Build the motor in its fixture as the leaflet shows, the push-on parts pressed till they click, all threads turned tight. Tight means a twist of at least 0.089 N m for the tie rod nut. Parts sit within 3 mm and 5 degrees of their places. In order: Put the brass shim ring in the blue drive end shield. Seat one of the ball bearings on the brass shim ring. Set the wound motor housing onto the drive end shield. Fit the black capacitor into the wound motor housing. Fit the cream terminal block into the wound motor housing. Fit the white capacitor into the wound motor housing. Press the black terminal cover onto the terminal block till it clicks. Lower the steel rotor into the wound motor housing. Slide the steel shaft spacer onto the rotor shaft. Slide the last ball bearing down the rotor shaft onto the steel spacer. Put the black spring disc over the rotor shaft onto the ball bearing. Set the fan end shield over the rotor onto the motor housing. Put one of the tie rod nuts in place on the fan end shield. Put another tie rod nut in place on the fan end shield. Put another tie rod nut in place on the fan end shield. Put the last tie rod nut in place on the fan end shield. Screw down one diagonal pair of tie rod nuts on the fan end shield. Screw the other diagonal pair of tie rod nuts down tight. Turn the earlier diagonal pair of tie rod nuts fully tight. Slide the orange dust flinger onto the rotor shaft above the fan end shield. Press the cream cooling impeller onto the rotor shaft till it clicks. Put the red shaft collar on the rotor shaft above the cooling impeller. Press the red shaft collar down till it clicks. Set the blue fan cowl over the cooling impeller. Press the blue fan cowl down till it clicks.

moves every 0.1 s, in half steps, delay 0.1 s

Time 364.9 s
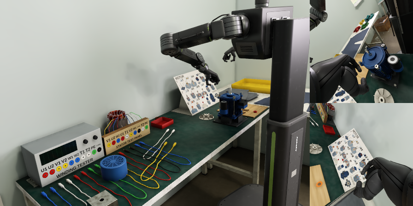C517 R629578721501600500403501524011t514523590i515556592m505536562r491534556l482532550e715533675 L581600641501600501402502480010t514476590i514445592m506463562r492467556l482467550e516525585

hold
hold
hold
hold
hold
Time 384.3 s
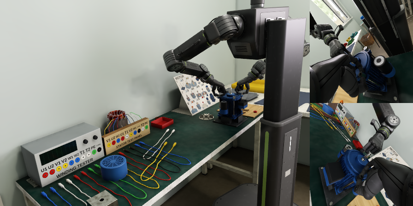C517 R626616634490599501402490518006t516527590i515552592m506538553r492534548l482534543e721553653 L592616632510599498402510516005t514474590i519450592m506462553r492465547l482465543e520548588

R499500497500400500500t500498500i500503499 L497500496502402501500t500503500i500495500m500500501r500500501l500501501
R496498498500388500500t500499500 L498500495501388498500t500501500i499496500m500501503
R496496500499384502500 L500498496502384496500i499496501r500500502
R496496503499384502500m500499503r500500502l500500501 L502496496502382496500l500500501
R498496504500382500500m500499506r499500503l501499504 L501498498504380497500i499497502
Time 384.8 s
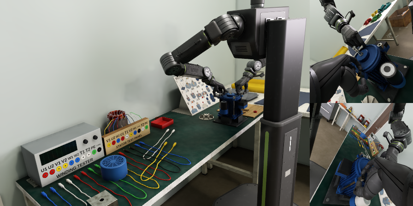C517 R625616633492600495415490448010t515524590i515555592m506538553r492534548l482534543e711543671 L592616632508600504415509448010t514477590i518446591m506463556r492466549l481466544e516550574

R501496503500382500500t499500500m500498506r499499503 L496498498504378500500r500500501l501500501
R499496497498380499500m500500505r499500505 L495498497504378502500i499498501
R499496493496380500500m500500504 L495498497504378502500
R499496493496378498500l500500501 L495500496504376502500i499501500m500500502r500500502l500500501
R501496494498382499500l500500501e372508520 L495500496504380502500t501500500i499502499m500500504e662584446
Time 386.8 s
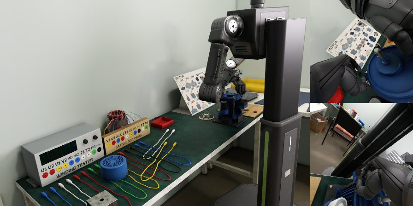C517 R625616632503599490530489405004t515527590i515551591m506536562r491534555l482533550e671539688 L591616632496599510532511406004t515473590i515449591m506463562r492466555l482467549e559582541

R501498498500520500500i502490494m500500497 L501498498500520500500m500500497l501500498e489496490
R500498500500562500500t501511495i502488494m500500497r500500498l501500498 L503498499500562500500t501493497i501510495m500500497r500500498l500500498
R501498503500602500500r500500498 L502498501500604500500t501492496i501511494r500500498
R501500503500628500500m500500497r500500498l501500498e631486477 L502500501500630500500m500500497r500500498l500500498
R503500504500634500500r500500498l500500498 L500498500500634500500t502490496i503512494r500500498
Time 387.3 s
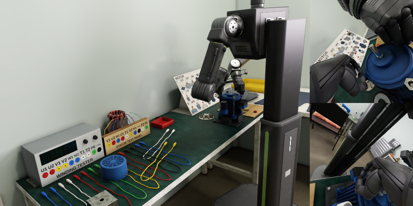C517 R625616632500599490493490401003t514528590i515550592m506536557r492534552l483533547e680539687 L591616632500599510494510401003t514472589i515450591m506463557r492466551l482467546e551580541

R503500504500630500500 L500498500501628498500t502489495m500500497r500500498l500499498
R504498502499622502500m500500498r500500498l500500498e617514437 L498498499499620497500r500500498
R504498500498618504500 L496496503499616497500
R504498500498618504500 L496496507498616499500t502489495i496506497m500499498r500499498l500499499
R506500501499622502500m500501499r500501498l500501499 L497496510500622500500t501489495i498504499l500499499
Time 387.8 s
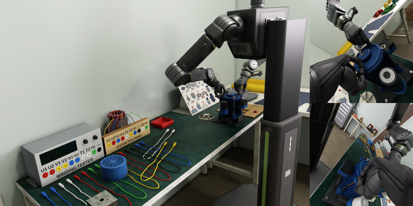C517 R625616633492600495417491445003t514528590i515549592m506536554r492534549l482533544e705540677 L592616631508600506417510445000t515469589i519459588m506463554r492466549l482466544e523561560

R506500501499628502500 L502496510500628500500
R505498503501616503500 L504494511499612497500t500489495i498505498r499499499l500499499
R505498504503578504500 L507494508500574496500
R505498504503540504500 L509494509t500489495i499507496
Lt501488494i501509494r500499500
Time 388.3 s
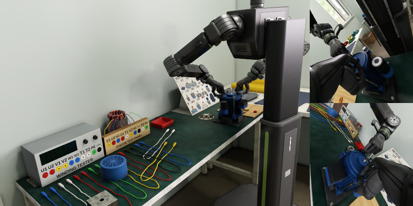C517 R625616633490600501402490517003t514528590i515549592m506537553r492535548l482534543e720552655 L591616630510599499402510515000t515468589i517459590m506462552r491464547l482465543e521554582

hold
hold
Rt503509495i502491494r500501500l500501500 L506496514499500502500
R505498503500498500500t501504498i501496498
Rt500499500i500501500r500499500l500499500
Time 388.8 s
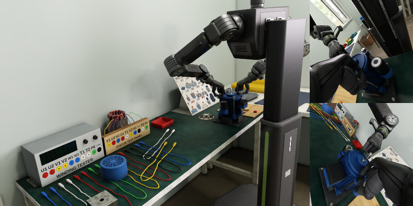C517 R625616633490599502403489520003t514528590i516549592m506537553r492535548l482534543e721553653 L591616630511599498402511518000t516468590i516460590m506462552r491464547l482465543e522554583

R504500502500490500500t499498500r500499500l500499500
R502502501498454499500t499497500i499502500
R502502501498412499500t500497500i500502499
R500500504498386499500t500497500i499504499
R499498506499378502500
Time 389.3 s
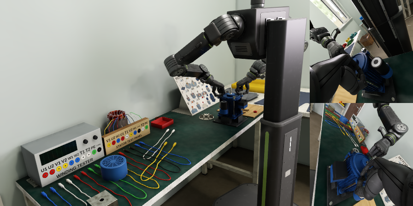C517 R625616632491600500400491497007t513525590i515552592m506537553r492534548l482533543e719550659 L591616630510599498402510518000t516468590i516460591m506462552r491464547l482465543e522554583

R498496508498376504500m500499504r500500502l500500502
R500498509499374502500t501500500m500500505r500501504
R500498509497370501500m500500505r500500504l501499505 Lt501486493i502509493
R502498505498366499500m500500504
R502496501496360500500m500500503r500500502
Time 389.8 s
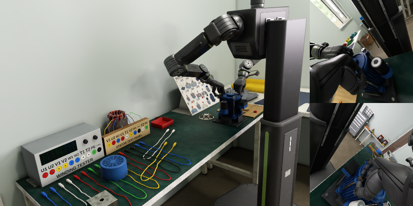C517 R625616633495600493449491415010t514523590i514555592m506537558r492534552l482533547e699539681 L591616630510599498402510518000t516468590i517460591m506462552r491464547l482465543e522554583

R501494498496356500500m500500503r500500502e350506534
R503496499496376498500l500500501
R502496501498420499500r500500502l500500501
hold
Rl500500501
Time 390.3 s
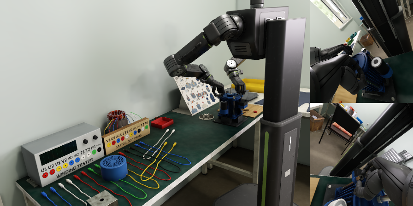C517 R625615632503599490528490405010t514523590i514555592m506537562r492534554l482532549e672539688 L591616630511599498402511518000t516467590i517460591m506462552r491464547l482465543e522553583

hold
hold
Rr500499501
hold
hold
R505502503
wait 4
Lt500491495i501505495m500500502r500501501l500500501
Lt499501498i499494499m500501505r500502505l500501502
